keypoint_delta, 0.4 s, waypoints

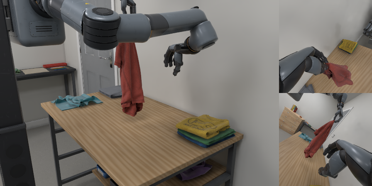R 129 180 954, -16 91 38, -34 -42 84, 44, tips 17 17 124, 26 77 125, 6 77 124, -15 77 121. L -67 -15 1264, -15 98 -11, -94 -18 -30, 0, tips 17 -52 121, 25 -66 123, 6 -61 126, -14 -59 121. Base. Camera 1335, -1 29 96, 100 2 0

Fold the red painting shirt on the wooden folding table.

R500499500498499503501503496t500500500i500500500m500501500r500500500 L491508499490492478486496486t506470480i499515495m500517492r500500500 B500500500
